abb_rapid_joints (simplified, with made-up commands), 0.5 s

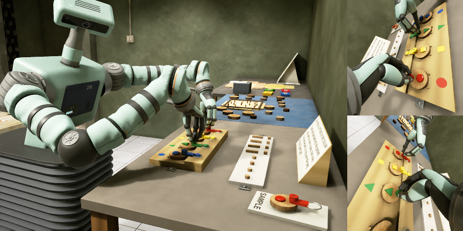R joints 80 36 -29 94 103 -104 24, 598 -41 852, 1 -1 -100, 41 91 0, 4, tips 13 31 104, 20 48 106, 5 47 105. L joints 91 67 -57 106 102 -73 37, 596 129 851, 0 1 -100, -71 71 1, 2, tips 13 -31 104, 20 -48 105, 5 -44 103. Torso joints 91. Base. Camera 852 -848 1118, -36 91 -23, 93 37 1
T_ROB_R: MoveAbsJ [79.7,36.4,-28.8,93.8,103.2,-103.7,24.2], v10, fine, tool0;
T_ROB_R: g_MoveTo 3.8;
T_ROB_R: Set_thumb [12.9,31.1,104.3];
T_ROB_R: Set_index [19.9,47.8,105.5];
T_ROB_R: Set_middle [5.2,47.1,104.5];
T_ROB_L: MoveAbsJ [90.9,67.1,-57.0,106.1,102.0,-72.7,36.6], v10, fine, tool0;
T_ROB_L: g_MoveTo 2.3;
T_ROB_L: Set_thumb [13.0,-31.0,104.4];
T_ROB_L: Set_index [19.8,-48.1,105.1];
T_ROB_L: Set_middle [4.9,-43.8,103.2];
Set_torso [91.3];
Set_base [0.0,0.0,0.0];

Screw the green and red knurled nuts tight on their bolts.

T_ROB_R: MoveAbsJ [88.4,38.2,-46.5,105.1,87.0,-124.1,109.5], v150, fine, tool0;
T_ROB_R: g_MoveTo 5.9;
T_ROB_R: Set_thumb [13.0,31.2,103.8];
T_ROB_R: Set_index [20.2,47.6,104.9];
T_ROB_R: Set_middle [5.1,49.8,106.5];
T_ROB_L: MoveAbsJ [92.8,52.6,-51.6,75.0,148.1,-105.8,-31.3], v300, fine, tool0;
T_ROB_L: g_MoveTo 5.7;
T_ROB_L: Set_thumb [13.0,-31.2,104.3];
T_ROB_L: Set_index [20.0,-47.7,105.3];
T_ROB_L: Set_middle [6.1,-53.2,107.6];
Set_torso [89.9];
